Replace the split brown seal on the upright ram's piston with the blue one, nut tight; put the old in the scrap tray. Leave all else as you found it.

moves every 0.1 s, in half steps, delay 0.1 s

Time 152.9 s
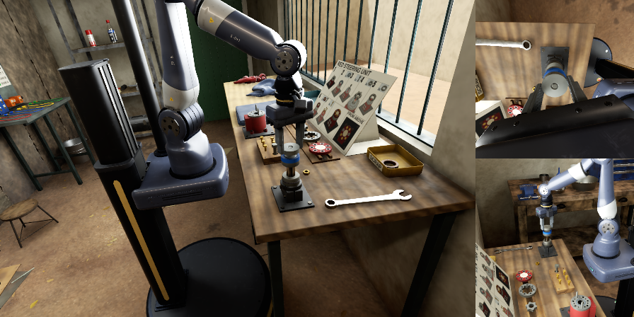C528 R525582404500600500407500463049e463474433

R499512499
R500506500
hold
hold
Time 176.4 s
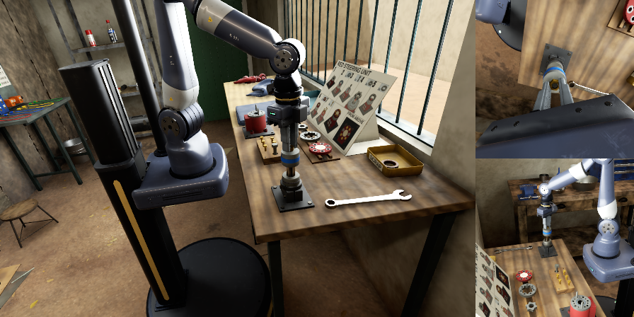C528 R525581404500600500589500545019e462473434

R499500499500610500500
R499500499500608500500
R499500499500610500500
R499500499500610500500
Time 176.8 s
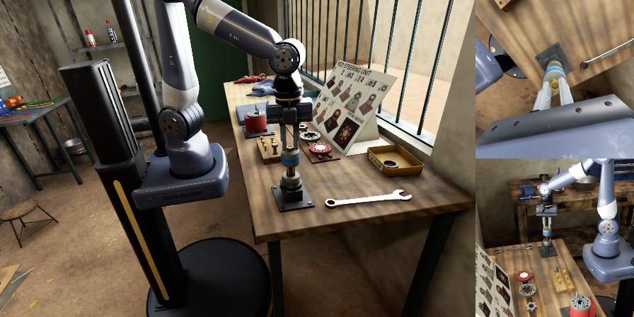C528 R525581404501600500596499473019e462473434

R499500499500610500500
R499500499501608501500
R499500499501598501500
R499500499499582501510
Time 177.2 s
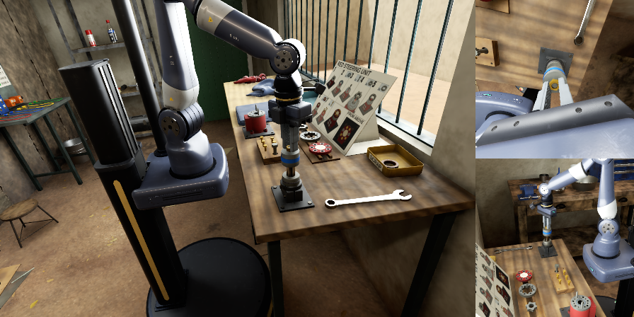C528 R525581404500600500545500411019e462473434

R499500499499550501500
hold
hold
hold
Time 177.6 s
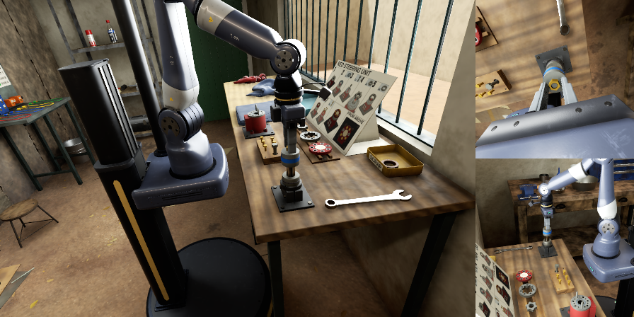C528 R525581404500600500507500400029e462473434

hold
R500498500500466500500
R500498500500428500500
R500500500501406499500
R499500499501396499500
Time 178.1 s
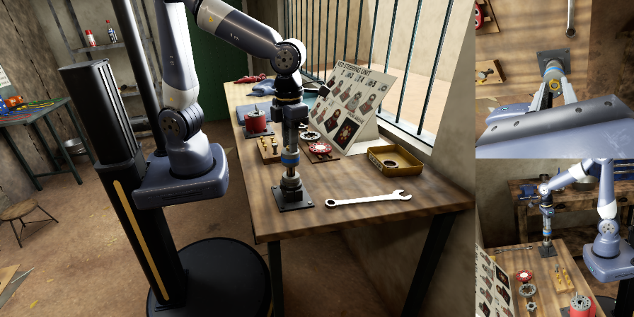C528 R525581404500600500533500406029e462473434

R499500499500392500500
R500500500500390500500
R500500500500390500500
R500498500500390500500
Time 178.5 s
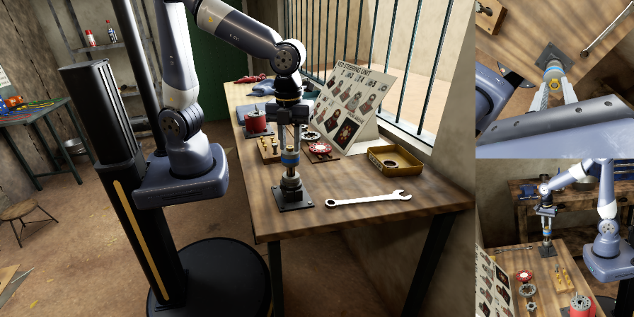C528 R525581404500600500591500459029e462473434

R500498500500390500500
R500500500500388500500
R499500499500388500500
R497500500501392501500
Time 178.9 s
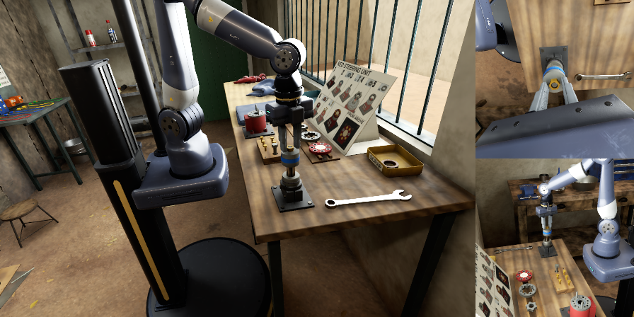C528 R525581404500600500587500550029e462473434

R499500501501390501500
R500500500500388500500
R500500500500390500500
R500500500500390500500
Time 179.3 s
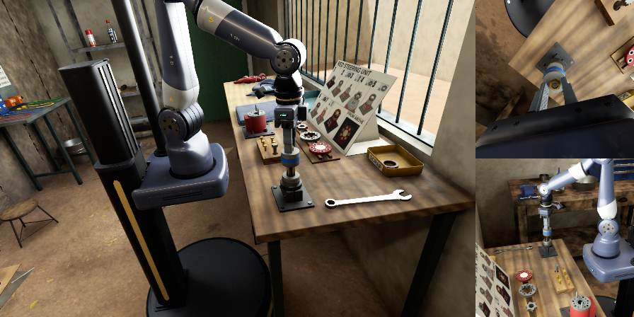C528 R525581404500600500521500598029e462473434

R500498500500390500500
R499498499500390500500
R499500499501390499500
R500500500501390499500
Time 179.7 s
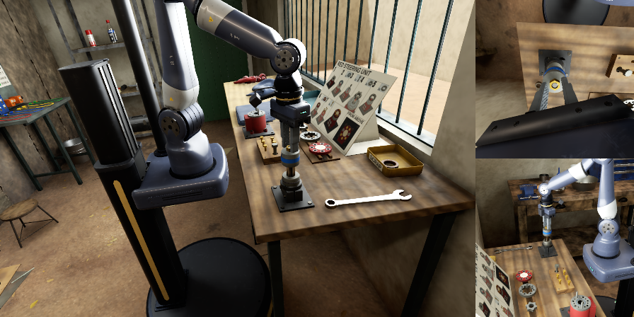C528 R525580404500600500450500587029e462473434

R500500500500390500500
R500500500500390500500
R500500500500390500500
R499498499500392500500
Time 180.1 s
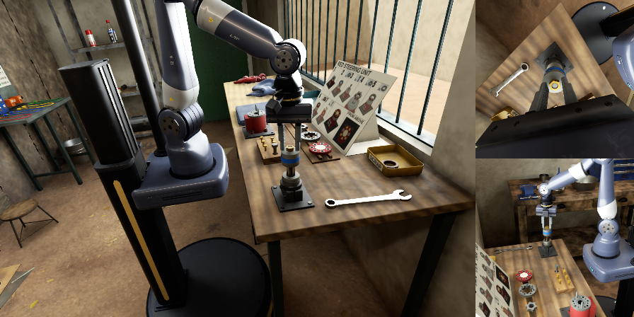C528 R525581404500600500402500521029e462473434

R499498499500402500500
R500500500500418500500
R500500500500452500500
hold
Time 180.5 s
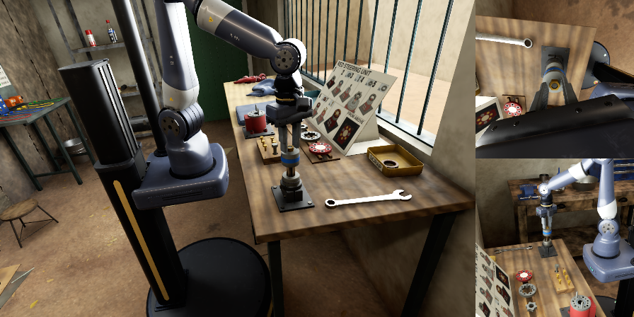C528 R525581404500600500416500446029e463474434

hold
R500500500500500500472
hold
hold
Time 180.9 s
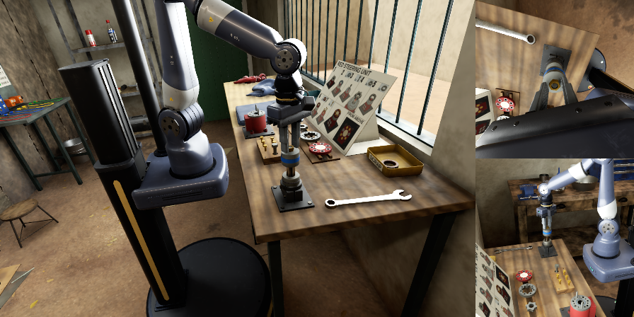C528 R525581404500600500417500444028e463474434

hold
hold
hold
R499500499500536500500
R499500499500572500500
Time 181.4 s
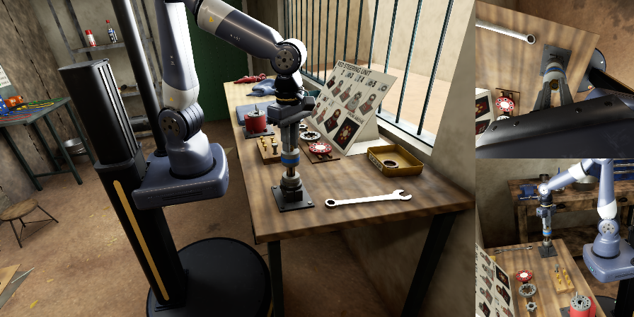C528 R525581404500600500417500444019e463474434

R499500499500592500500
R500500500500604500500
R500500500500610500500
R500500500500612500500
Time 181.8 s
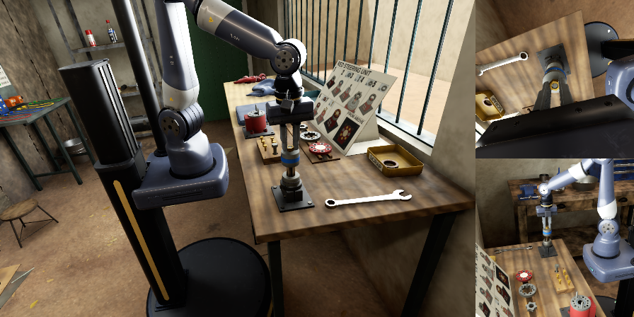C528 R525581404500600500400500506019e463474434

R500500500500610500500
R500500500499610501500
R500500500499610501500
R500500500500610500500
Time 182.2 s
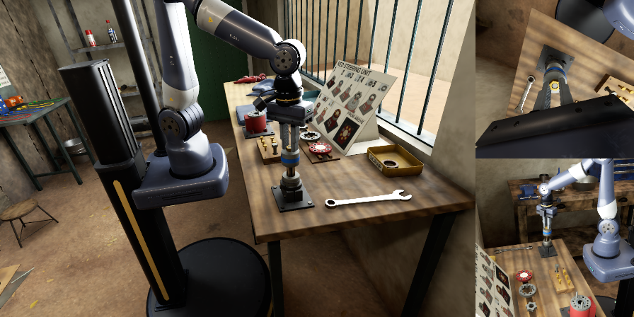C528 R525581404500600500446500584019e462473434

R500500500500612500500
R501500499500608500500
R501500499500610500500
R501500499500610500500
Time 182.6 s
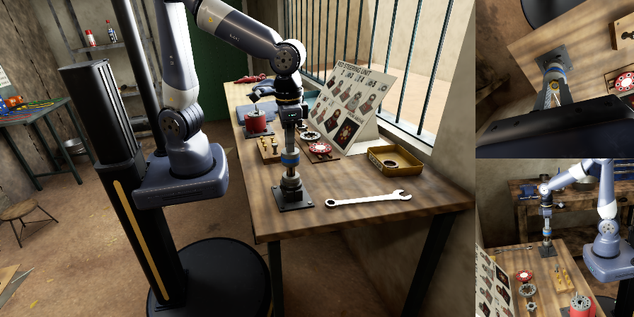C528 R525581404500600500517500599019e462473434

R501500499499612501500
R500500497499610501500
R500500497499610499500
R500500497499608499500
